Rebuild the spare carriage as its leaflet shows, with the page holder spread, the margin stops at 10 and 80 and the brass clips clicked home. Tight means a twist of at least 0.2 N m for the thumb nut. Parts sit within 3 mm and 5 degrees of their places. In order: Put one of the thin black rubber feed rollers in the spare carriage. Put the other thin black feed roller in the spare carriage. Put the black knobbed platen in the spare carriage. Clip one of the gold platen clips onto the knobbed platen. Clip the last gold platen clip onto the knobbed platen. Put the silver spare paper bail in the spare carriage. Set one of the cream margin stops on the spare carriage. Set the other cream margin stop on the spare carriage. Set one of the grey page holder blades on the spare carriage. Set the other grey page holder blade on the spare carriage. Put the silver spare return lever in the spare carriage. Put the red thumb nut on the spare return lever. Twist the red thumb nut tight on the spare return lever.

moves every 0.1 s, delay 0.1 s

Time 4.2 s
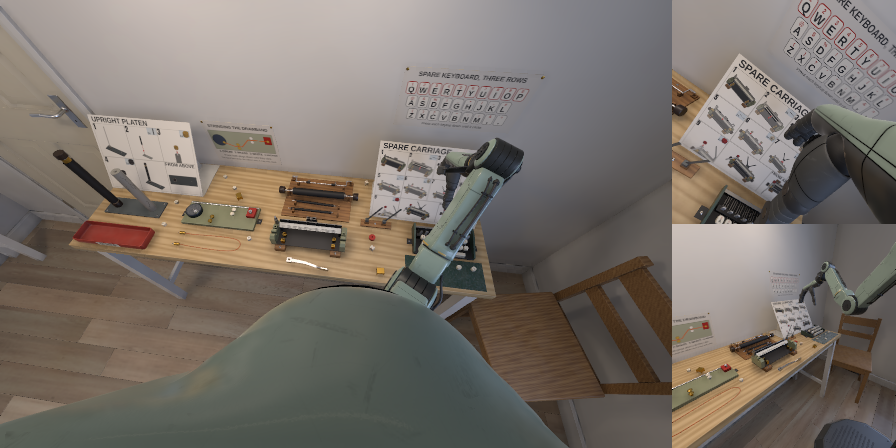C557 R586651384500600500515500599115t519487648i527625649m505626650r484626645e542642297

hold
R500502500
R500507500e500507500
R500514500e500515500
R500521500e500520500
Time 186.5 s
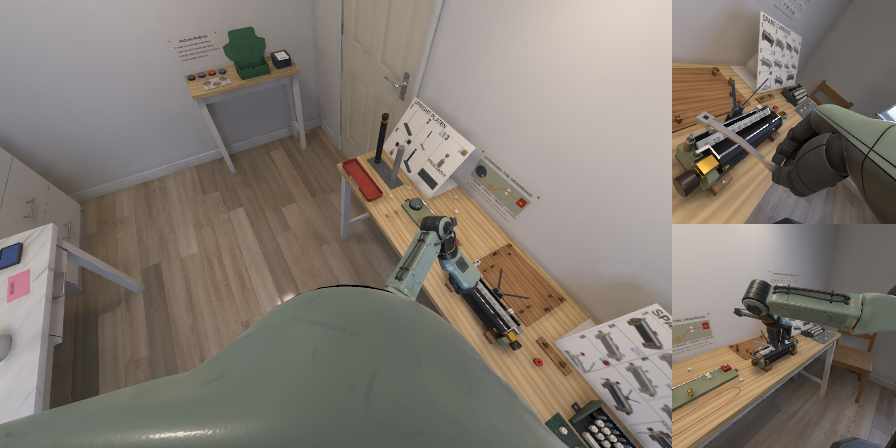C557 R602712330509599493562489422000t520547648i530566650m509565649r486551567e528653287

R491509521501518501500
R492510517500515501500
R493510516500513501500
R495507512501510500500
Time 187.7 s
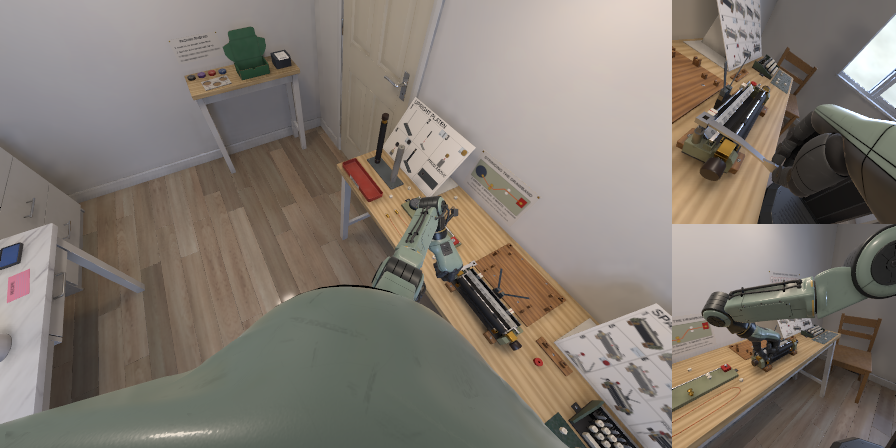C557 R597718341509599489537487408000t520547648i530566650m509565649r486551567e535641303

R500509499
R500509500
R500508500
R500507500
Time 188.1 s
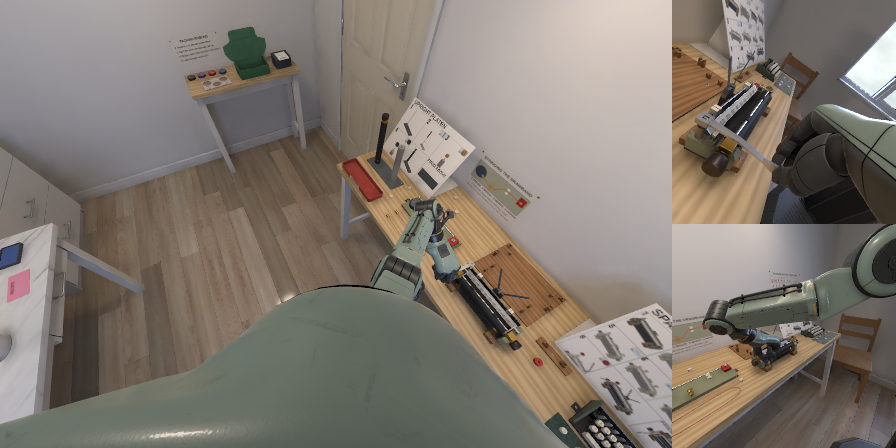C557 R597722341510599488538486409000t520547648i530566650m509565650r486551567e536640304

hold
hold
hold
hold
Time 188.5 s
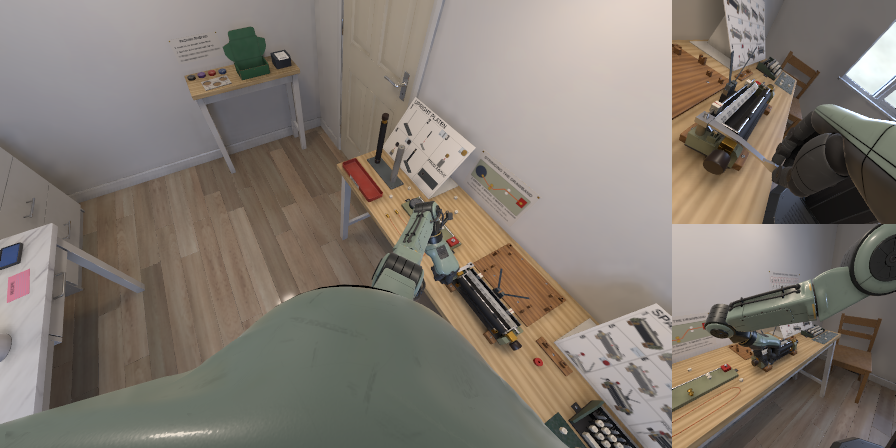C557 R598724341510599489538486409000t520547648i530566650m509565649r486551567e536639305

R499504500501500497500
R498507499503500494500
R498507499504500494500
R498507499503500494500t501518493i499491497m499491496
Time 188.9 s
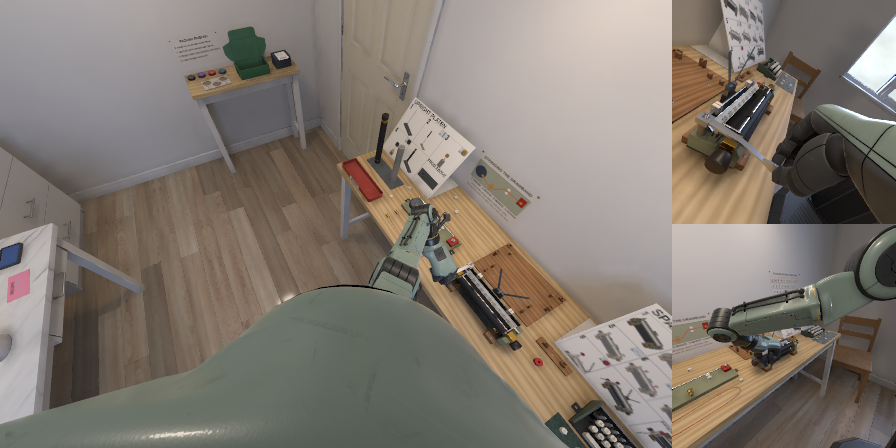C557 R597726341516598492537486408000t520547648i530566650m509565649r486551567e533642302

Rt500506498i500497499m499497499
Rt500499500i500501500m500501500
hold
Ri499501500
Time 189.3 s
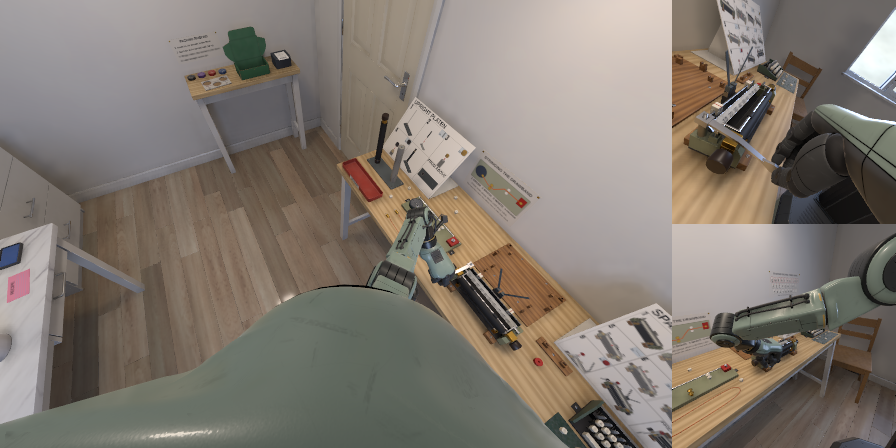C557 R597727341520598493537486408003t520545649i530568650m509566650r486551567e532643302

Rt500500499i500501500m500501500
Rt500498500i500503500m500503500
Rt500494500i500506500m500507500r500499503
Ri500505500m500505500r500497507
Rt499496500i500502500r500498509
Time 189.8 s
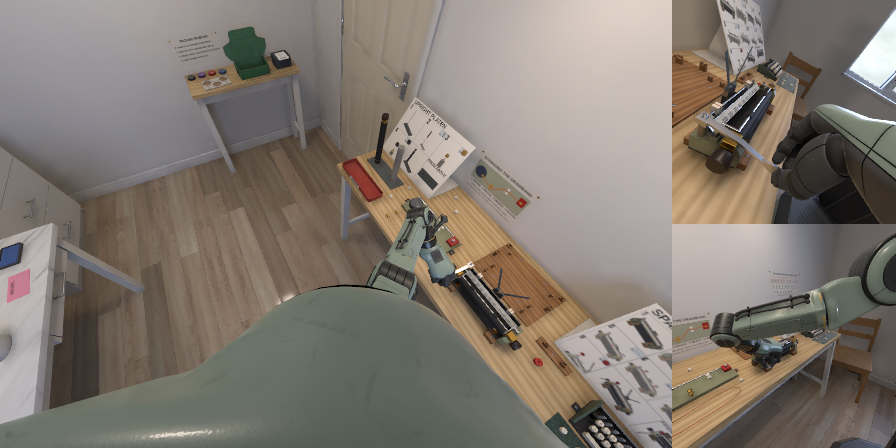C557 R597727341520598493537486408011t520542649i530572650m509571650r487551569e532643302

Rr500498508
Rm499500500r500500505
Rr500500503
Rr500500502
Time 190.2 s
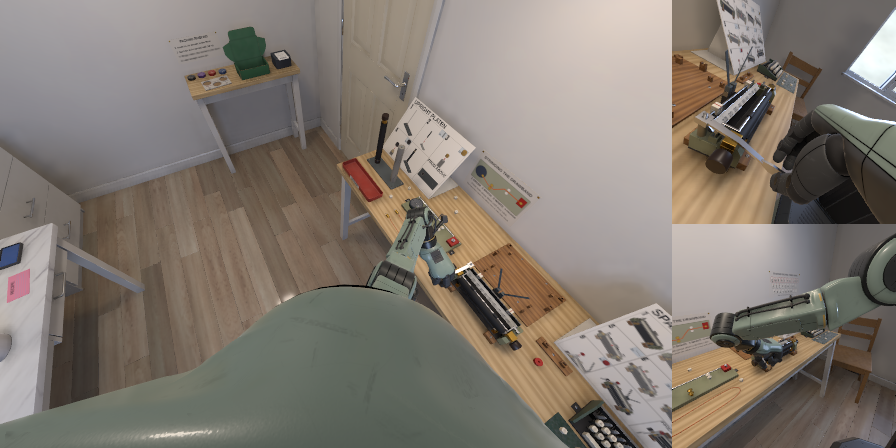C557 R597727341520598493537486408014t519539649i530573650m508573650r487548578e532643302

hold
R500499500
R499490501
R500480503500498500500
R506476505501492502500
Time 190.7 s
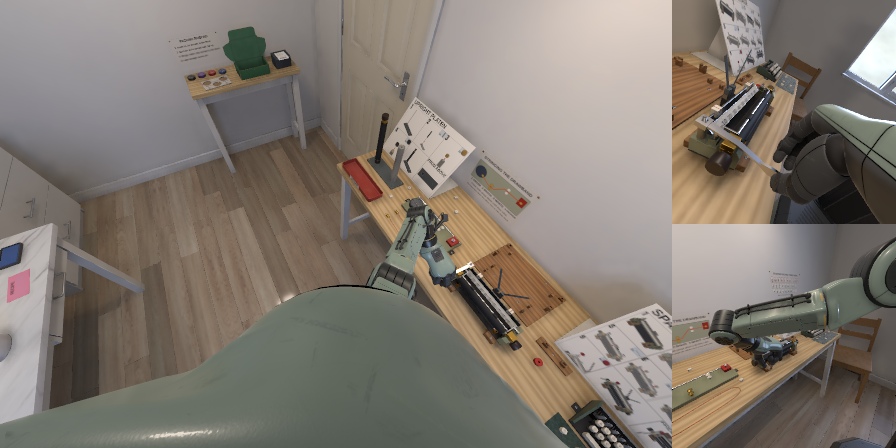C557 R597722341520598494538486409014t519539649i530573650m508573650r487548580e531645300

R513479506501486505500
R518487508501482506500
R520495509501480507500
R520500509500479507500
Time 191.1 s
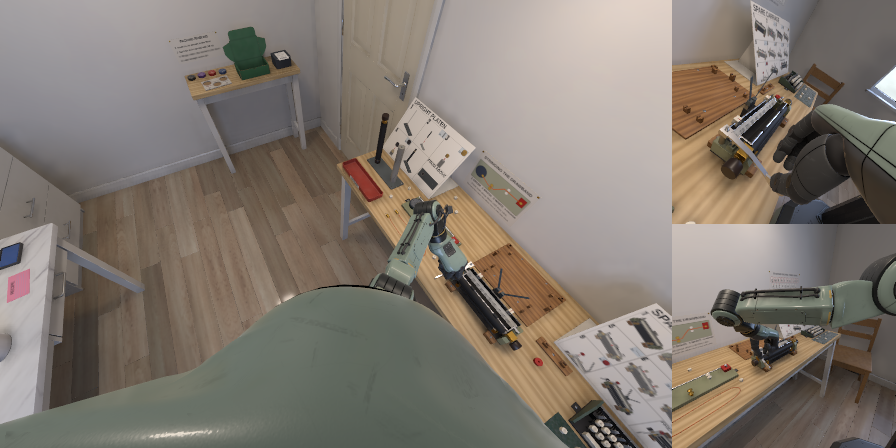C557 R604716345511599499561493421014t519539649i530573650m508573650r487548580e531648295

R519502509500479507500
R518508509500480506500
R517513508500483505500
R510510505500490503500
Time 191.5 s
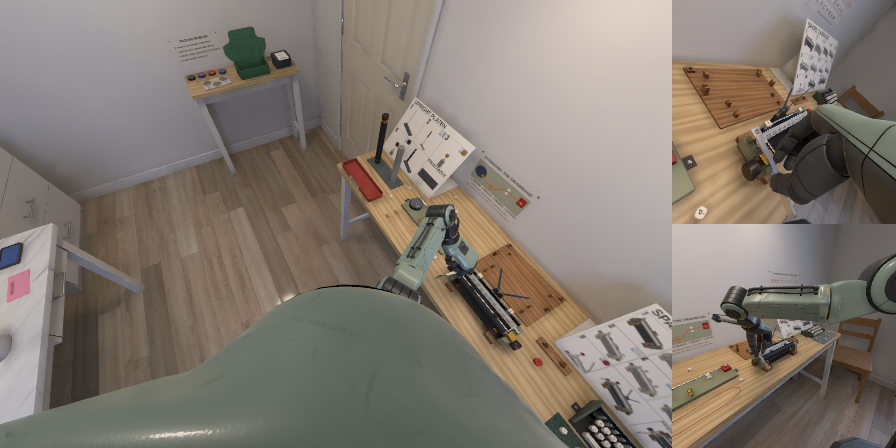C557 R612720349501600500582499443014t519539649i530573650m508573650r487548580e535647294

R503504502
hold
hold
hold
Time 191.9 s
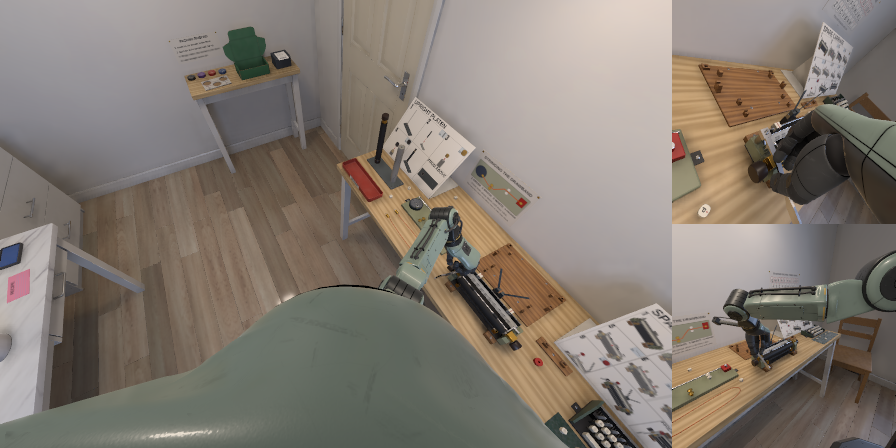C557 R612721349500600500584500445014t519539649i530573650m508573650r487548580e536647294

hold
R501500500e500503499
Re500507499
R500499500e499509499
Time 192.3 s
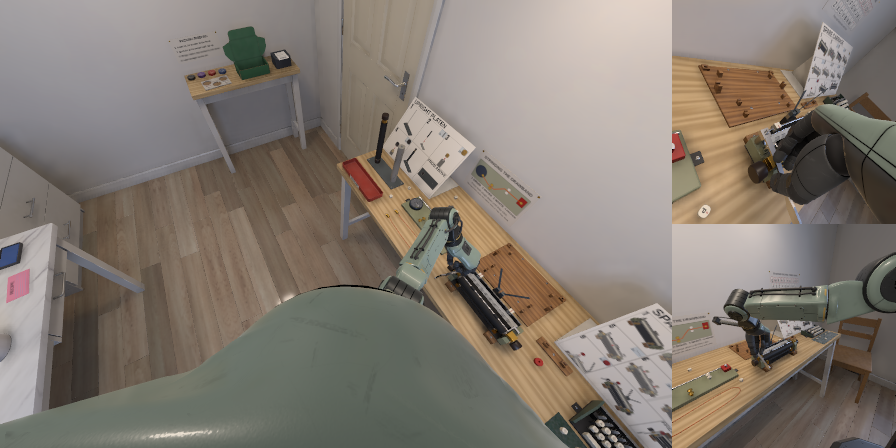C557 R612720349500600500584500445014t519539649i530573650m508573650r487548580e535647293

Re499510499
Re499512499
Re499515499
Re499516499
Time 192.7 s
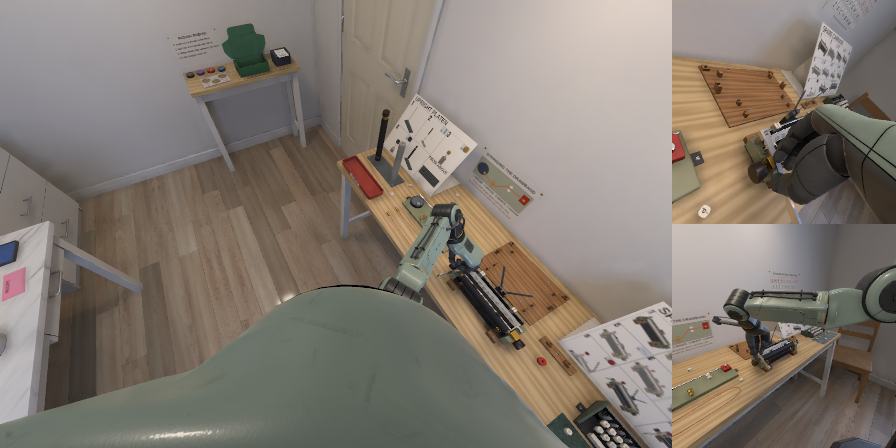C557 R612714349500600500584500445014t519539649i530573650m508573650r487548580e535648293

R500499500e499517499
Re500518499
Re500519500
Re500519500
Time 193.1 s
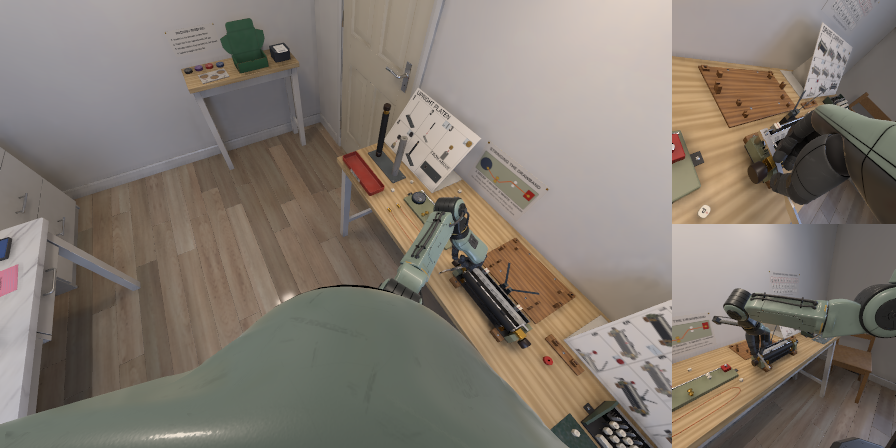C557 R612706349500600500584500445014t519539649i530573650m508573650r487548580e535648292

Re500519501
Re501519501
Re501519502
Re501519502
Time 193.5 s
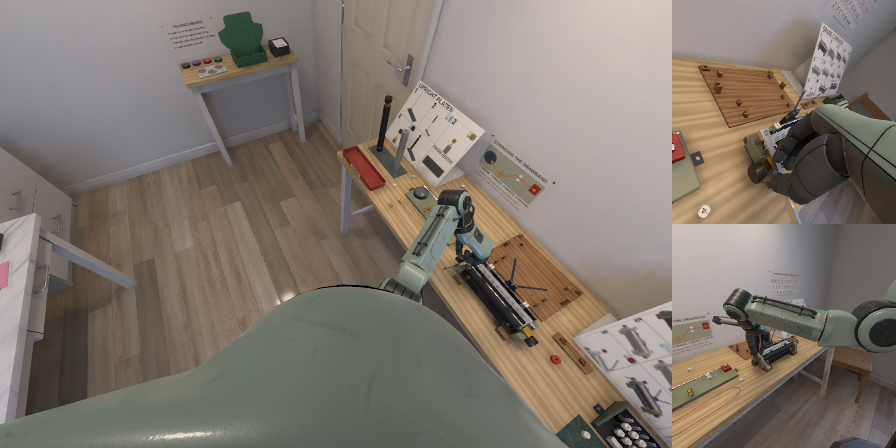C557 R612697349500600500584500445014t519539649i530573650m508573650r487548580e535648292

Re502518503
Re502518503
Re502518503
Re502518503
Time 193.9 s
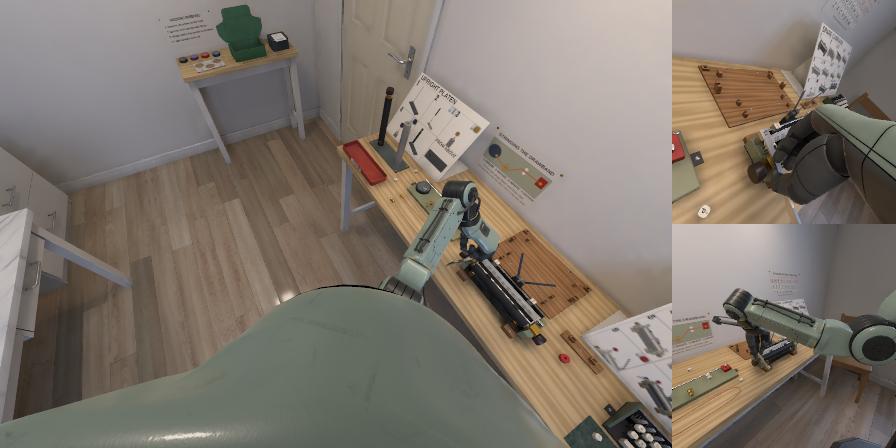C557 R612688349500600500584500445014t519539649i530573650m508573650r487548580e535647293

Re503517504
Re503517504
R500501500e503517504
Re503516504
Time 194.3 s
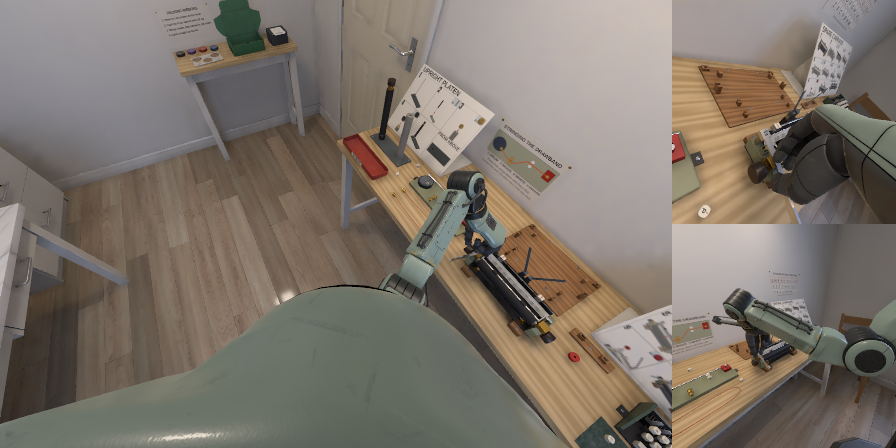C557 R612680349500600500584500445014t519539649i530573650m508573650r487548580e536645294

Re503513504
Re502510503
Re502508503
Re502507502
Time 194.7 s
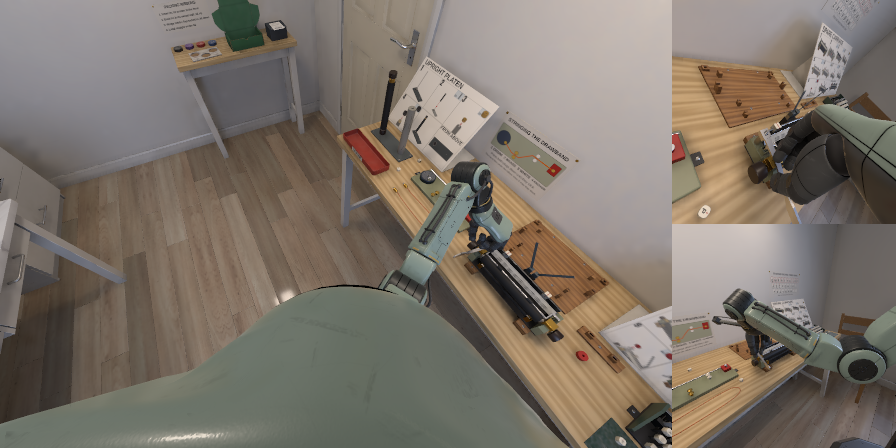C557 R612673349500600500584500445014t519539649i530573650m508573650r487548580e538644296

hold
R500501500e501504501
hold
hold
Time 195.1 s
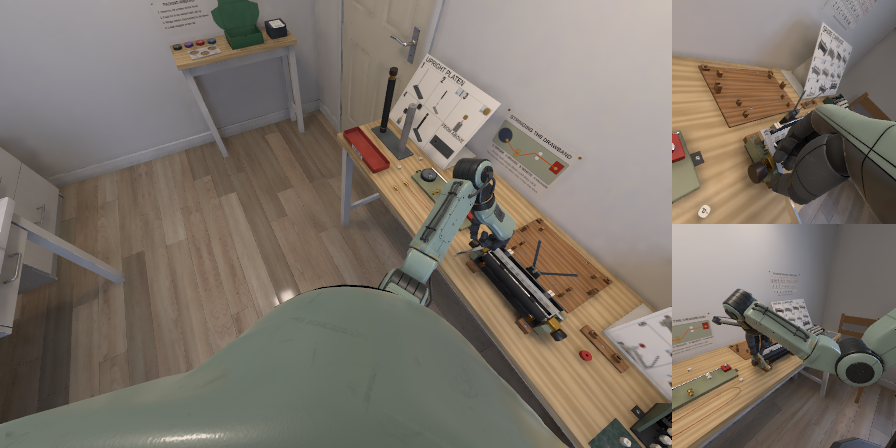C557 R612671349500600500584500445014t519539649i530573650m508573650r487548580e538644297

hold
hold
R507487491500495500500t500498500i501502500m500502500
R514473482500490500500t500495500i501505500m500505500
R518466477500487500500t500492500i500509500m500509500
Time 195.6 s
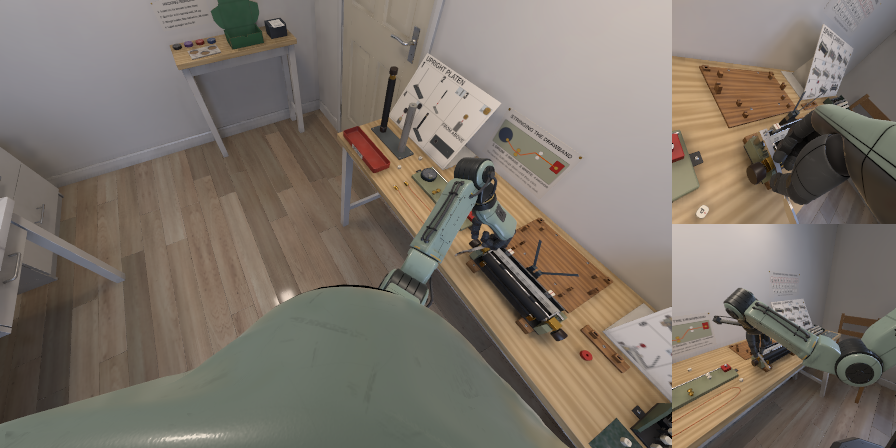C557 R615667347500600500586500450016t519538649i531573650m508574650r487548580e539645294

R521465474500486500500t500493500
R523468471500486500500i500505500
R524473470500485500500
R523480471499484500500
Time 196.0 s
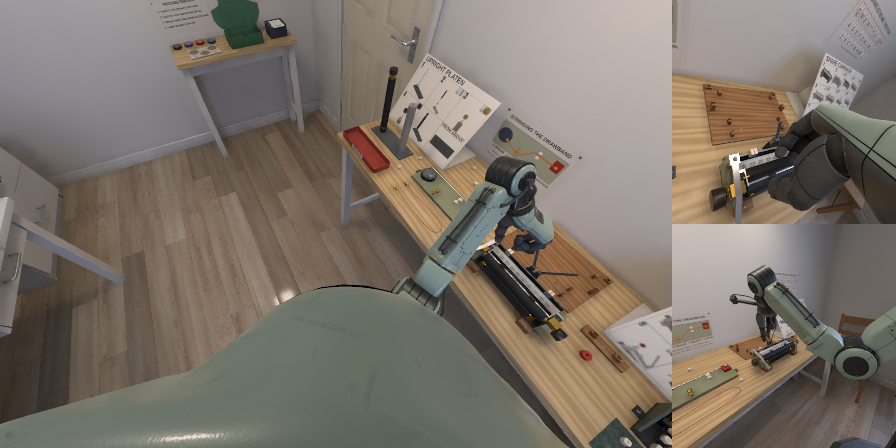C557 R624652335500600501595500470032t519531649i531582650m508582650r487548580e546645289

R522487472499484500500
R523493471500484500500
R524497470500483500500
R525499469501483500500
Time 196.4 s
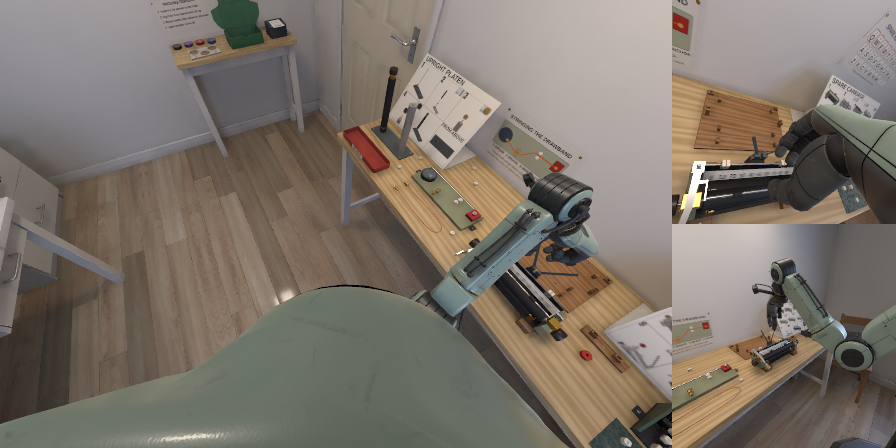C557 R635647322500600500600500495032t519531648i531582650m508582650r487548580e552645280

R525500469501483500500
R525500469500483499500
R525499469500483499500
R525500469500483500500
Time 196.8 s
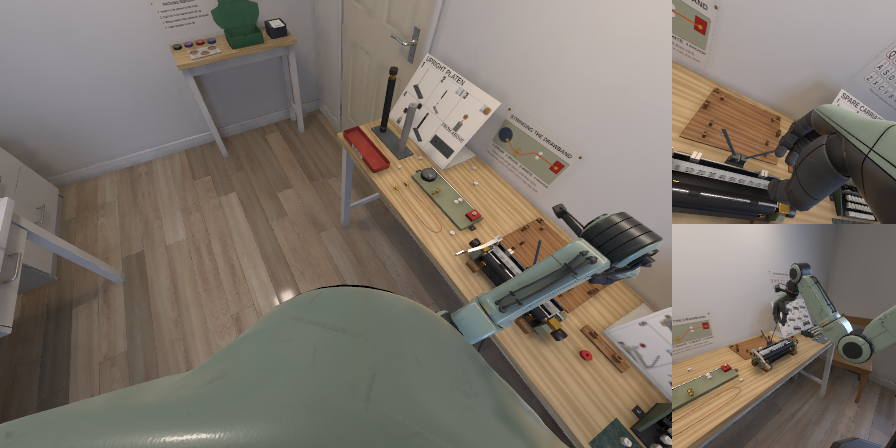C557 R646646308500600499597500523032t519531649i531582650m508582650r487548580e559645270

R525500469501483500500
R524501469501484500500
R524503470500484499500
R522507472500483499500
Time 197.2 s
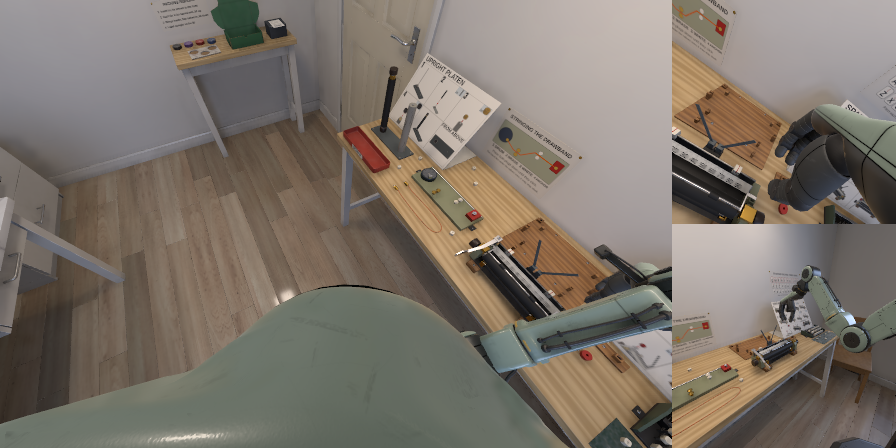C557 R657647294500600500588501547032t519531649i531582650m508582650r487548580e567641260

R521512474501483500500
R521520474501486500500
R521529473500488500500
R519537476500489499500
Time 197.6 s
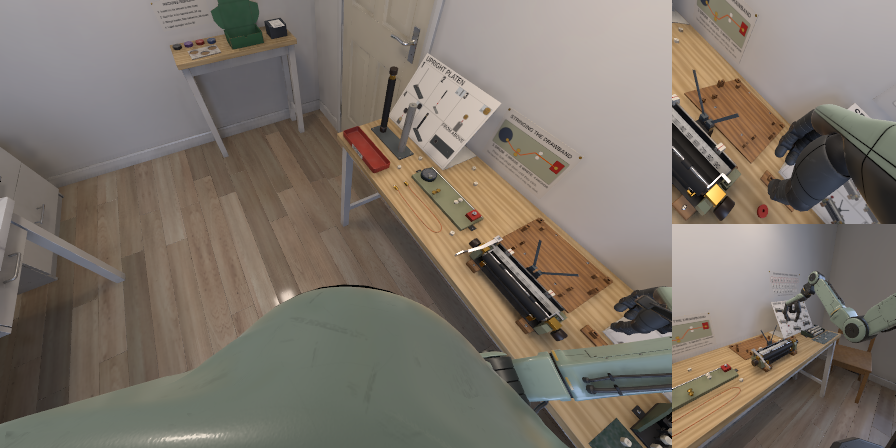C557 R666654282499600500574501567032t519531649i531582650m508582650r487548580e573636251

R516541479500490499500
R515543481500490500500
R515543481500490499500
R513540483500491499500
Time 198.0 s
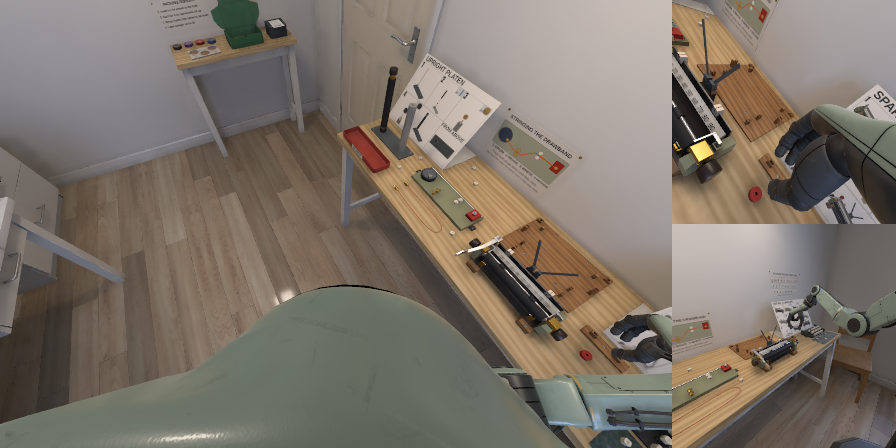C557 R674672273499600500561501579032t519531649i531582650m508582650r487548580e577633246

R510532486500493499500
R505518493
R501505498
hold
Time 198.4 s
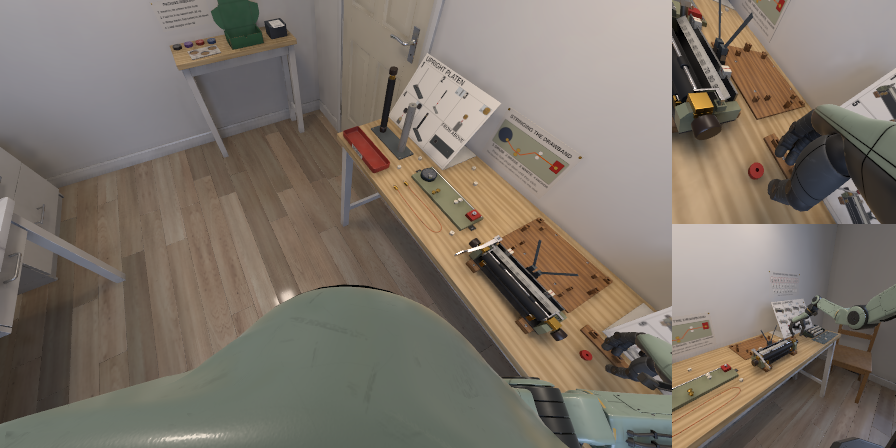C557 R678684268500600500555500584032t519531649i531582650m508582650r487548580e580629243

hold
R495509504
R491517506500499500500
R489520507
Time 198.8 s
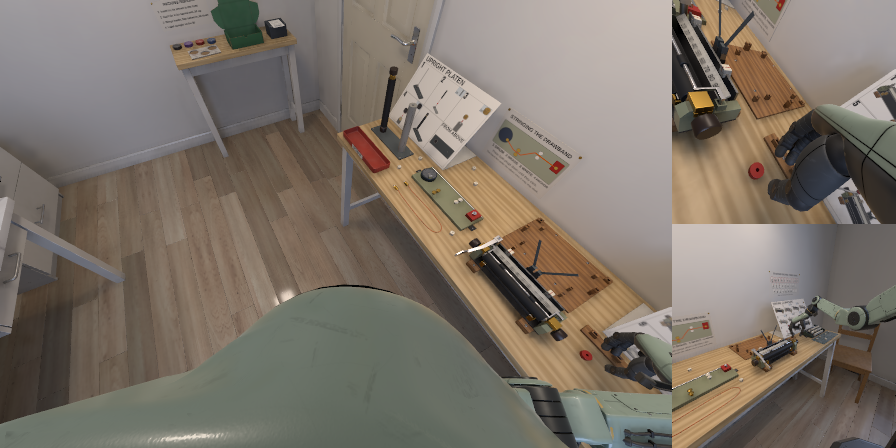C557 R676686269500600500555500584032t519531649i531582650m508582650r487548580e578632244

R491517506
R494516504
R498512502
R499508501
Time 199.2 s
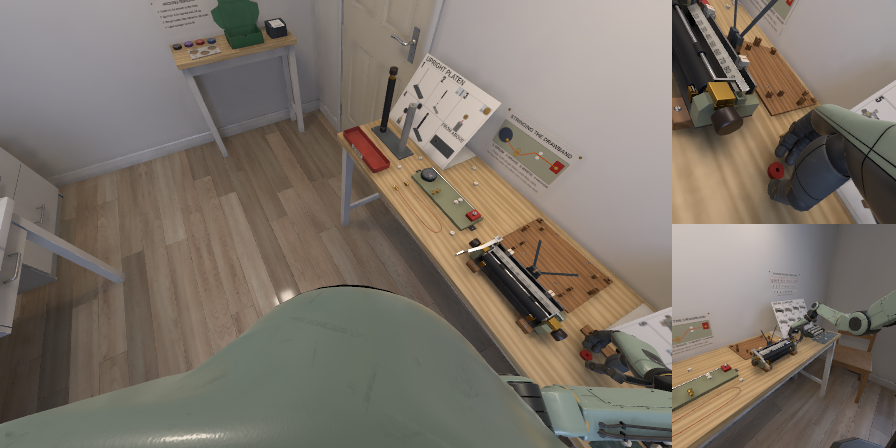C557 R673694271500600500554500584032t519531649i531582650m508582650r487548580e575634245

hold
hold
Rt500504500i500497500m500496500
Rt501505500i500496500m500495500
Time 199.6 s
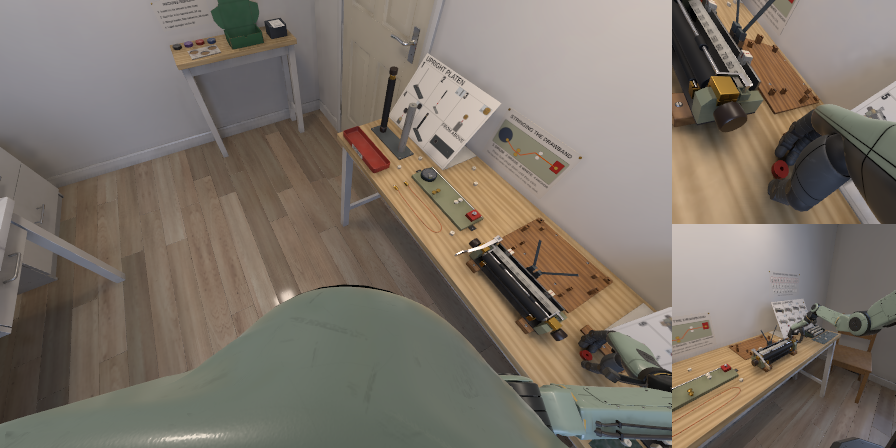C557 R673695271500600500554500584032t519531649i531582650m508581650r487548580e575634245

Ri500496500m500495500
Rt500505500i500495500m500495500
Rt500504500i500496500m500495500
Rt500504500i500495500m500495500
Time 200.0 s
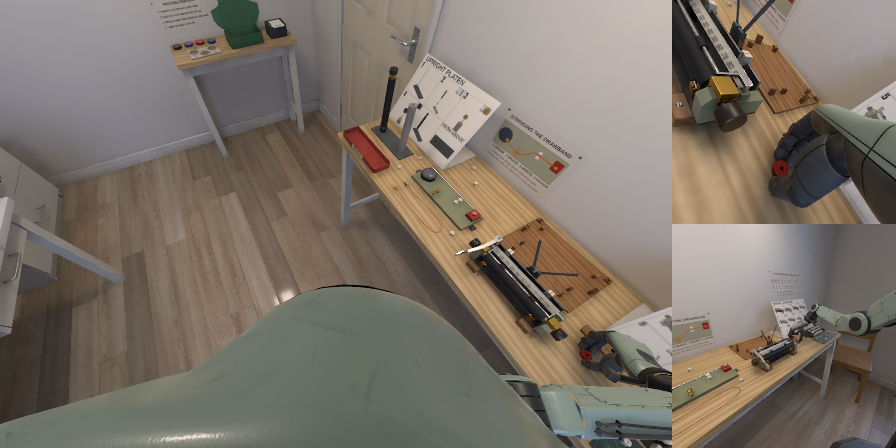C557 R673695271500600500554500584021t519535649i531576650m508575650r487548580e575634245

Rt500500499i500495500m500500499
Ri500495500m500501499
Rt500506499i499499500m500497499
Rt501514497i499497498m500493498r500501497
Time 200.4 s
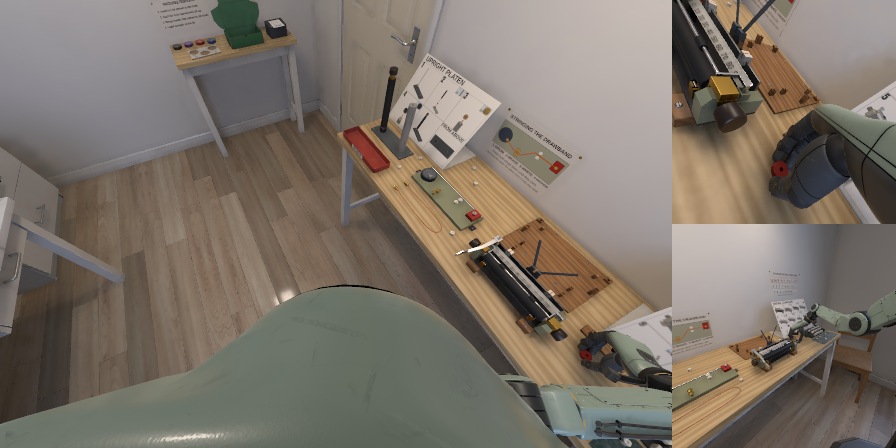C557 R673695271500600500554500584020t519535648i531573650m508574650r487548580e575634245

Rt502520495i498494497m500490497r500500496
Rt502520494i499492497m500490496
Ri499491497r500500497
Rm499490496r500500497
R500500500r500500497
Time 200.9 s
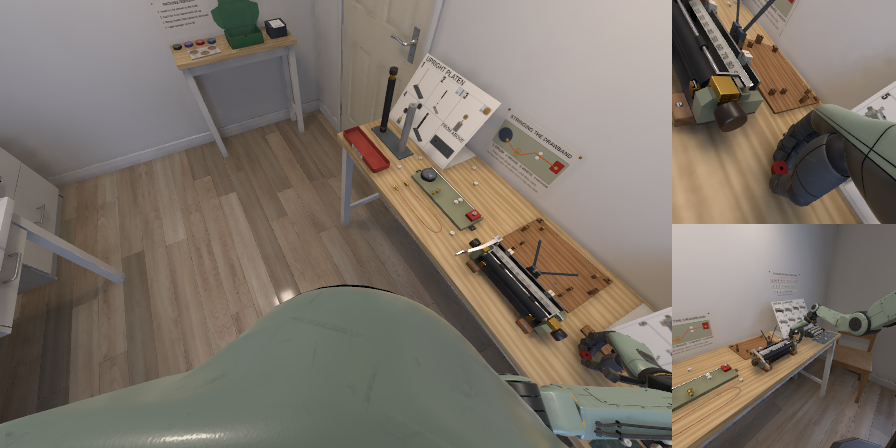C557 R673695271500600500554500584016t520538648i531573650m509573650r487549575e575634245

Rr500501497
Rr500501497
R499492502
R498478504500498500500r500501497
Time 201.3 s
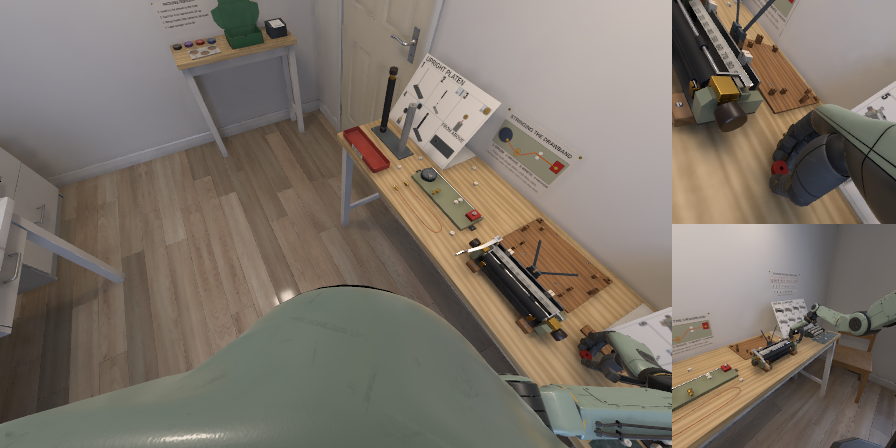C557 R673695271500600500554500584016t520538648i531573649m508573650r487550571e575634245

R496465508500496500500
R493457513500494500500
R491455516500493501500r500501498
R491454517500493501500
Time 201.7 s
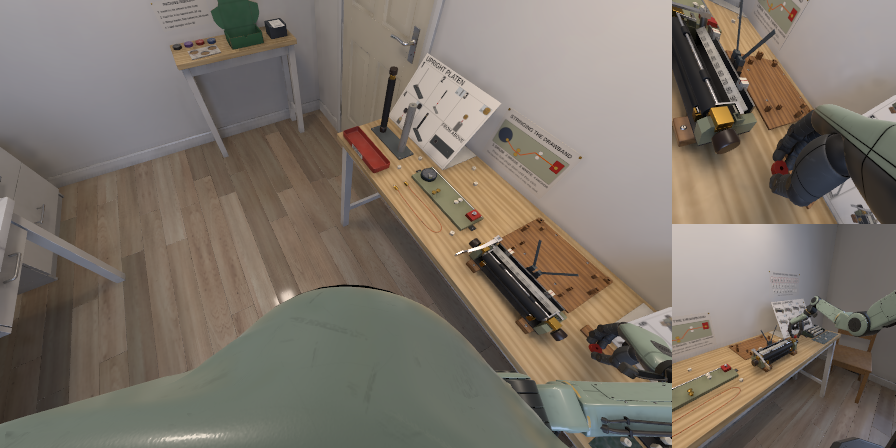C557 R671679276501600500548500588016t520538648i531573649m508573650r486550569e576634247

R491453517500493501500
R491453517500492501500
R490456520500492501500
R487462525500491501500
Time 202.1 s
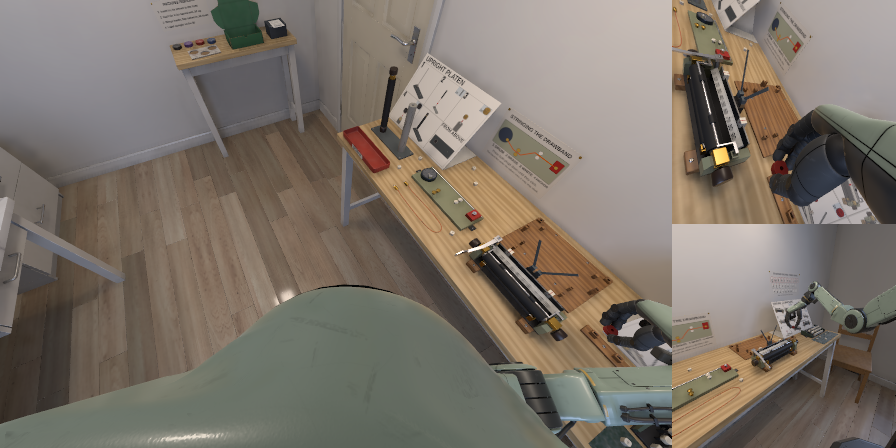C557 R667658283500600500538500593016t520538648i531573649m508573650r486551567e579630251

R485470529500489501500
R483481532500485500500
R482490534500483500500
R480496537500483501500
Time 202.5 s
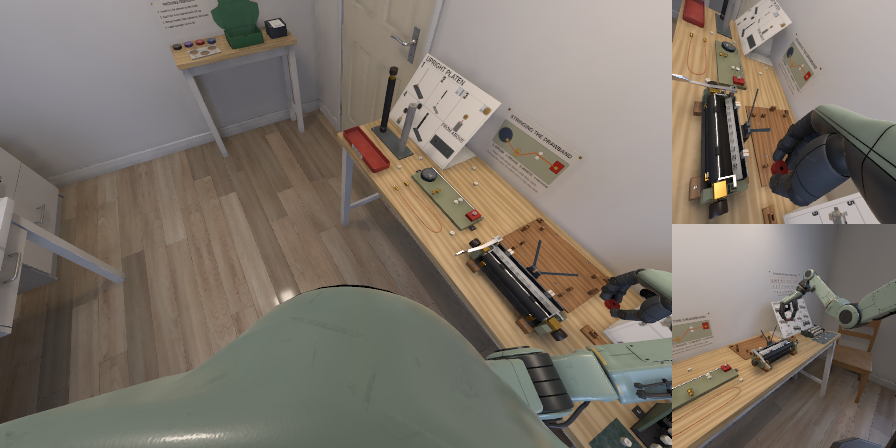C557 R660647296501600499519500598016t520538648i531573649m508573650r486551567e581626257

R479499539500483501500
R479500540500483501500
R478499540501483501500
R478499539501483500500
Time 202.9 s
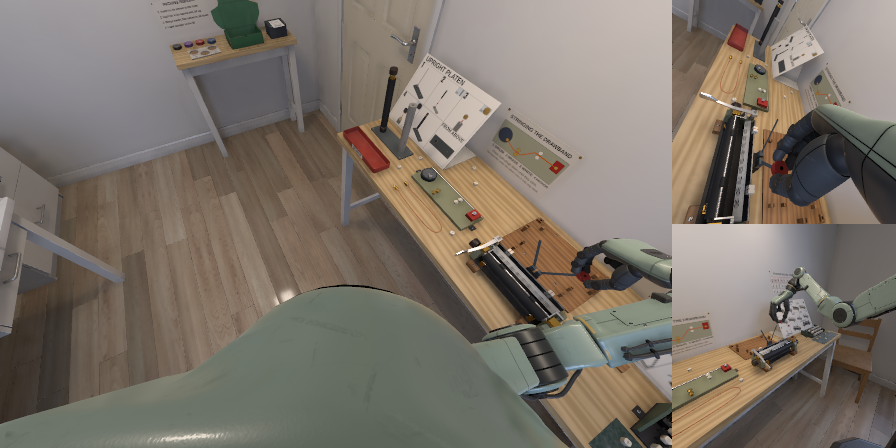C557 R651647312500600499496501600016t520538648i531573649m508573650r486551567e582625265

R479502538500483500500
R480505537500483500500
R480510536500483501500
R481517536500485501500
